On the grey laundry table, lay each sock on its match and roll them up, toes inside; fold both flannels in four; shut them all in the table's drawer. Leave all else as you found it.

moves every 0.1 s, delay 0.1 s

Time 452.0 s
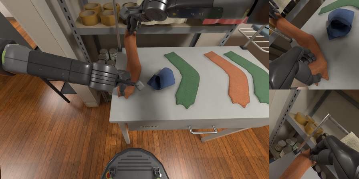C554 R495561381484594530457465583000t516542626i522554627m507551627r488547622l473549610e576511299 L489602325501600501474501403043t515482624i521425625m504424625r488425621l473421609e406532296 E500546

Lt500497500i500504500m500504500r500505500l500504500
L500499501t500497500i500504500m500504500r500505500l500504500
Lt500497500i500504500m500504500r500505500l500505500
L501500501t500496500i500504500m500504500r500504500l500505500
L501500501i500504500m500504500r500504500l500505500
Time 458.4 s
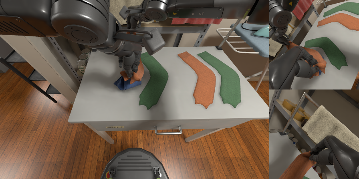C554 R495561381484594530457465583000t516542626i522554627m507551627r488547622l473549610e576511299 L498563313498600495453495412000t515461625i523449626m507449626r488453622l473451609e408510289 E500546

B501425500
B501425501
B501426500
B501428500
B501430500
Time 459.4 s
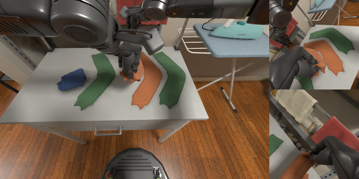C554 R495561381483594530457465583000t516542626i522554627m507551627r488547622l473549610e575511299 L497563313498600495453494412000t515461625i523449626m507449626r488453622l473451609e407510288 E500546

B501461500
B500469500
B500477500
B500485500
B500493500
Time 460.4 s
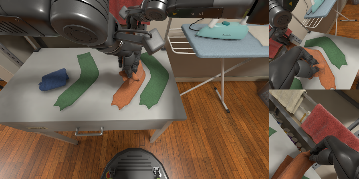C554 R495561381484594530457465583000t516542626i522554627m507551627r488547622l473549610e576511299 L497563313498600495453495412000t515461625i523449626m507449626r488453622l473451609e408510288 E500546

hold
hold
hold
hold
hold
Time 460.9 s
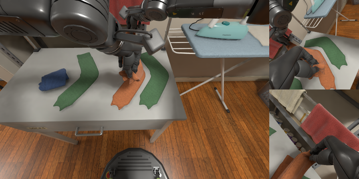C554 R495561381484594530457465583000t516542626i522554627m507551627r488547622l473549610e576511299 L497563313498600495453495412000t515461625i523449626m507449626r488453622l473451609e407510288 E500546

R503502500 L504502501499500501500
R507506502 L507505503
R510509504 L510509504498500501500
R510510505501500501500 L511510505497500501500
R508511505 L510511505497500502500
R508512505 L509511506497500502500
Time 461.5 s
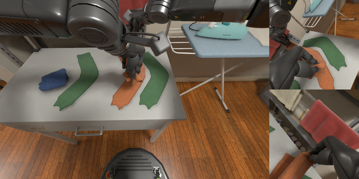C554 R498564383483594531457465583000t516542626i522554627m507551627r488547622l473549610e578513299 L500566315496600492453491412000t515461625i523449626m507449626r488453622l473451609e411511291 E500546

R507513505501500500500 L508512505497501502500
R506514505 L507512505497501501500
R505514504502501500500 L505513504497500502500
R504514503 L503514503496500502500
R501515501 L501514502496500502500
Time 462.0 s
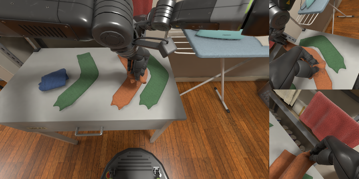C554 R501571386483593532457464583000t516542626i522554627m507551627r488547622l473549610e579517301 L504572318493599487453485413000t515461625i523449626m507449626r488453622l473451609e416514295 E500546

R498515500501500501500 L499514501496500502500
R494514499 L495514500496500502500
R490514499502500501500 L490514500495500503500e496505501
R486514499 L486514500495500503500
R483513499 L484513500495500503500
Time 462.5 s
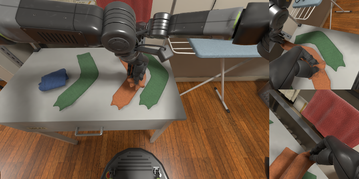C554 R500579386482592534458462582000t516542626i522554627m507551627r488547622l473549610e579523303 L502579318489597479454477414000t515461625i523449626m507449626r488453622l473451609e417518297 E500546

R483513499501500500500 L484514499496500502500
R484514499 L484514500496500502500
R486514499502500501500 L486514500496500502500
R488514499 L489514500495500503500
R490514499 L491514499496500503500
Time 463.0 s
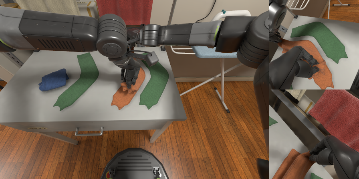C554 R492586386482592535458460582000t516542626i522554627m507551627r488547622l473549610e574530306 L495586318486595472455469416000t515461625i523449626m507449626r488453622l473451609e413522297 E500546

R491514499501500501500 L491514499496500503500
R491513499 L492513500497500502500
R492512498 L492512500497500502500
R493511499501500500500 L494512500497500501500
R494511499 L494511499497500501500
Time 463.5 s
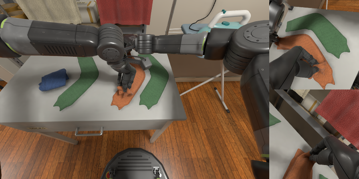C554 R487593386481591537458459581000t516542626i522554627m507551627r488547622l473549610e571537308 L491593318482592466456462419000t515461625i523449626m507449626r488453622l473451609e412526298 E500546

R495510499501500500500 L495510500498500501500
R496508499 L496508500498500502500
R498505499501500501500
R499501499 L500501499
hold
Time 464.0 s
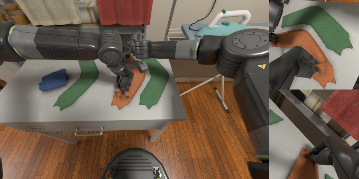C554 R485598386480591538459458581000t516542626i522554627m507551627r488547622l473549610e569541309 L488598318480590462457457420000t515461625i523449626m507449626r488453622l473451609e411529298 E500546

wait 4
R501499499
hold
R501499499
hold
hold
R500498500t503534483i498482491m498489494r499503500l499502500 L500498498t504468484i496518491m498509495r500497501l499498500
R500497500t501513493i499499498m498502497r499511501l497512501 L499497497t501490495i498500499m497495499r499489501l498491501
R499496501t501487499i501513499m498517499r499520501l498520501 L499496497t500517500i499480500m498482500r498470502l497475501
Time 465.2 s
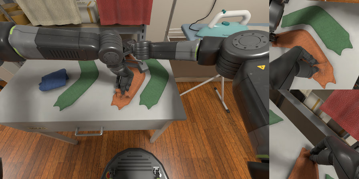C554 R485598386480590538459457580000t515542625i520554626m506551626r487547622l473549610e569542309 L488598318480590462457457420000t515460625i523448626m507449626r488452622l473451609e411529298 E500546

R499496501t501475500i502517500m500522500r500521501l500523500 L499496497t500527500i500474499m499478500r499470501l501475500
R499496502t500473500i501519499m500518500r501512499l502514499 L499496497t501529501i499475499m499483500r501482499l501482499
R499496502t499486500i500510500r501509499l502507499 L499496496t500514500i499488499m500488499r502494498l501490499
R499495502t500497500i500503500l501504499 L498496496t500503500i499497500l501494499
R499495502t500501500 L498497496m500496500r500499499
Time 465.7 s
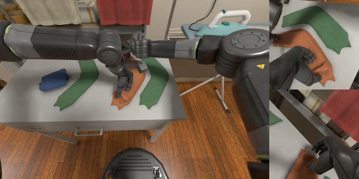C554 R485597388480590538459457580041t515518624i521575625m504574625r487571622l472574610e568541309 L487597317480591462457457420050t515487624i521420625m504424625r487421622l471422610e410528298 E500546

R499496502 L498497496e498496498
R499496502 L499496496
R499496502 L499496496
R499495502 L499496496
R499496501 L499496496
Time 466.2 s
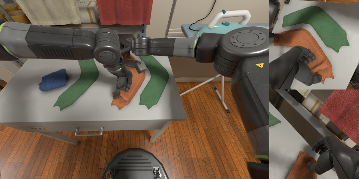C554 R484595389480590538459457580040t515519624i521574626m504575625r488575622l472577609e567540309 L487595316480590462457457420051t515486625i521420626m504420625r487420621l472418609e409527297 E500546

R499496502 L499496496
R499497502 L499496496
R499496501 L499496496
L499496497
R501497499 L499497497
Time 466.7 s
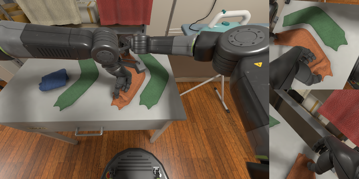C554 R483594390480590538459457580040t515519624i521574626m504575625r488575622l472577609e565539309 L486594314480590462457457420051t515486625i521420626m504420625r487420621l472418609e408526296 E500546

hold
L500498498
hold
hold
hold
R503490497500499500500 L501497500501500499500
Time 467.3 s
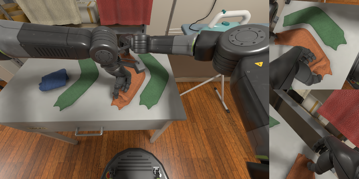C554 R483594390480590538459457580040t515519624i521574626m504575625r488575622l472577609e565539309 L486593314480590462457457420051t515486625i521420626m504420625r487420621l472418609e408526296 E500546

R505482496500498500500 L501496500502500499500
R509477494500497500500 L501494500503500499500
R510482492500497500500 L501493500503500499500
R514488490500497500500e515486495 L501492500503500498500
R517494488500497500500 L502493501503500498500
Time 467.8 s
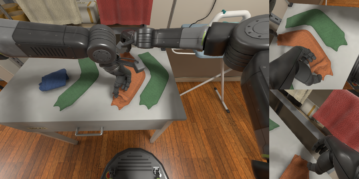C554 R486587388479590537456457579040t515519624i521574626m504575625r488575622l472577609e569533308 L486591314482592466457461419051t515486625i521420626m504420625r487420621l472418609e407525295 E500546

R521497485500496500500 L502493501503500498500
R525498482500496500500 L502493501504500498500
R529498479500495500500 L501493501504500498500
R532498477500495500500 L501494501504500498500
R533498474500495500500 L500496501504500498500
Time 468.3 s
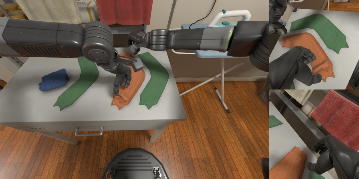C554 R497586381476590536451457576040t515519624i521574626m504575625r488575622l472577609e582530304 L486588315485595471455467417051t515486625i521420626m504420625r487420621l472418609e405524294 E500546

R535498472500495500500 L500497501505500497500
R536499470500495500500 L500497501505500497500
R535499469500495500500 L501497501505500497500
R533499469500495500500 L500497501504500498500
R529499469500495501500e535504473 L500497501504500498500
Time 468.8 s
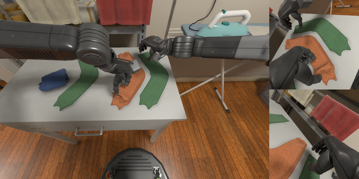C554 R514585367473590535445456571040t515519624i521574626m504575625r488575622l472577609e602530294 L487587317489597478454476414051t515486625i521420626m504420625r487420621l472418609e403524292 E500546

R526501469500495501500 L500497501504500498500e497498498
R523502469500494500500 L500498501505500498500
R521502469500494500500e525505474 L500498501505500498500
R519504469500494500500 L499498500504500497500
R518507469500495500500 L499498500504500497500
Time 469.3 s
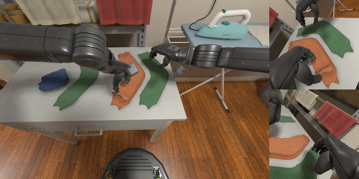C554 R526586353469589533439455566040t515519624i521574626m504575625r488575622l472577609e617531281 L487586318492599486453484413051t515486625i521420626m504420625r487420621l472418609e401523291 E500546

R516508469501495500500 L499498501504500498500
R514508470500495500500e517509476 L499499500504500498500
R513509471500495500500e515508477 L499499500503500498500
R511508473500496500500e512505479 L499499500503500498500
R509508475500496500500e509503482 L499499501503500499500
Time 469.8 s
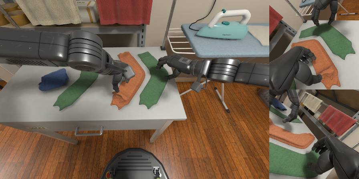C554 R534590339467589531434455560040t515519624i521574626m504575625r488575622l472577609e627536269 L487586319496600491453491412051t515486625i521420626m504420625r487420621l472418609e399524290 E500546

R507506478500497500500 L499499501503500499500
R506507480500497500500 L499499500502500499500
R504504487
L500499499501500499500
hold
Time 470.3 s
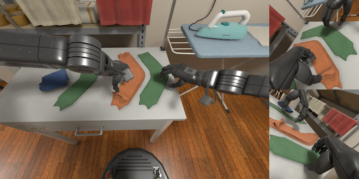C554 R537594331465589530432454557040t515519624i521574626m504575625r488575622l472577609e631538261 L487587320497600495453494412051t515486625i521420626m504420625r487420621l472418609e398525290 E500546

hold
hold
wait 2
R498499499
hold
hold
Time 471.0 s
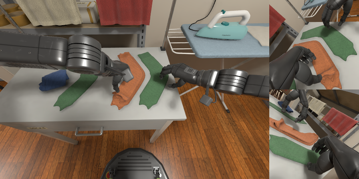C554 R537594331465589530432454557040t515519624i521574626m504575625r488575622l472577609e631538261 L487587320498600495453495412051t515486625i521420626m504420625r487420621l472418609e398525290 E500546

hold
L498502498t500497500i500503500m500503500r500503500l500503500
L498505496501500500500t500494500i500505500m500505500r500505500l500505500
L497508495i500505500m500505500r500505500l500505500
L498509494502500499500t500495500i500505500m500505500r500504500l500504500
L497511495t500492498i500505499m500502499
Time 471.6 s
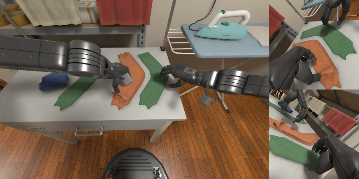C554 R537594331465589529432454557040t515519624i521574626m504575625r488575622l472577609e631538261 L486589319498600496453496412040t515481625i521425626m504426625r487425622l472423609e397526290 E500546

L498512496502500499500t500499500i500502500m500501500
L498513497502500499500
L499513498
L499512499t500501500
L500512500
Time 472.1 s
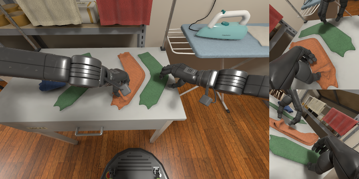C554 R537594331465589530432454557040t515519624i521574626m504575625r488575622l472577609e631538261 L486595318499600499453499412036t515479625i521428626m504427625r487427622l472425609e396531290 E500546

L501512501e503506504
L501511502e502503503
L501509502
L500506502
L500505500
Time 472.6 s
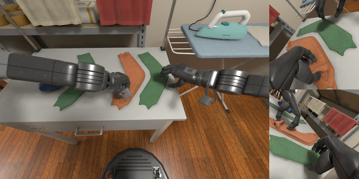C554 R537594331465589530432454557040t515519624i521574626m504575625r488575622l472577609e631538261 L486601319499600499453499412036t515479624i521428626m504427625r487427622l472425609e397533292 E500546

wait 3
Li500499500
Lt500505500i500493500m500494500r500495500l500495500
L499499498t500511500i500485499m500487500r500489500l500491500
L498499497t500516500i500479499m500480500r500486500l500486500
L498499497t500515500i500478498m500478499r500486500l500487498
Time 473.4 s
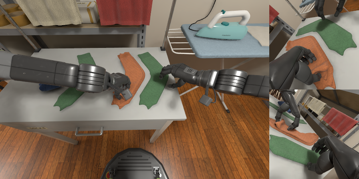C554 R537594331465589530432454557040t515519624i521574626m504575625r488575622l472577609e631538261 L487602319499600499453499412047t515484624i521422625m504422625r487422622l472420609e397534292 E500546

L498499497m500483499
L498500497i500499501m500490499l500497499
L498499497i500506501m500496499
L498499497m500501500
L498499497m500503500
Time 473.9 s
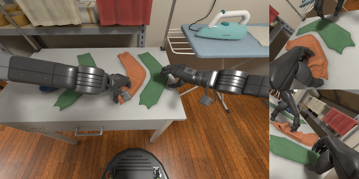C554 R537594331465589529432454557040t515519624i521574626m504575625r488575622l472577609e631538261 L486602317499600499453499412082t515499624i521404625m504398624r487408622l472407608e397535291 E500546

L498499497i500502501m500507501
L498499496i500501501m500508501
L498499496
L498500496m500505501
L498500497
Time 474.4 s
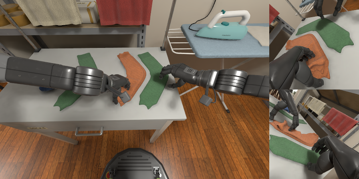C554 R537594331465589530432454557040t515519624i521574626m504575625r488575622l472577609e631538261 L485602316499600499453499412077t515499624i521408626m504406625r487408622l472406608e396535291 E500546

L498500497
L498499497
L498499497
Li500500499
hold
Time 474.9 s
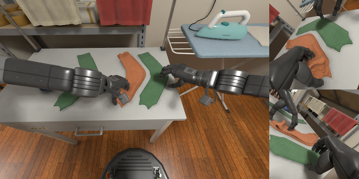C554 R537594331465589530432454557040t515519624i521574626m504575625r488575622l472577609e631538261 L485602315500600499453499412076t515499624i521408626m504408626r487408622l472406608e395535290 E500546

hold
hold
L500496500497500502500t500494500i500507501m500506500r500506500l501505502
L500493500494500503500t500489500i500513501m500511500r500511500l501511502
L501493502493500504500t500488500i500513500m500512500r500512500l500512501
L502495503493500504500t500489500i500509500m500507500r500506500l500509500
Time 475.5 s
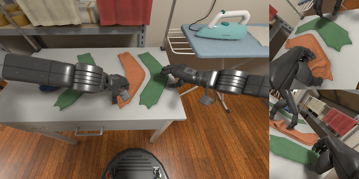C554 R537594331465589530432454557040t515519624i521574626m504575625r488575622l472577609e631538261 L485600315497600494453493412059t515491624i521418626m504416626r487416622l473415610e396533291 E500546

L502497503495500503500t500497500m500506500r500505500l500502499
L502497503497500502500t500497500i500502500r500504500l500502500
L501498503t500499500i500502500m500501500r500505500l500503500
L501499503t500491499i500506499m500502499r500507500l500507500
L501500502t500499500i500501500r500501500l500501500
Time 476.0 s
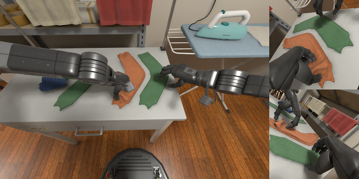C554 R537594331465589530432454557040t515519624i521574626m504575625r488575622l472577609e631538261 L485599317493599488453486413044t515483624i521425625m504424626r487425622l473423609e399531293 E500546

L501501502502500499500t500501500i500498500m500501500r500498500l500498500
L501501502503500498500t500503500m500499500
L500501501504500497500t500501500
L500502500505500497500l500499500
L499503500506500496500
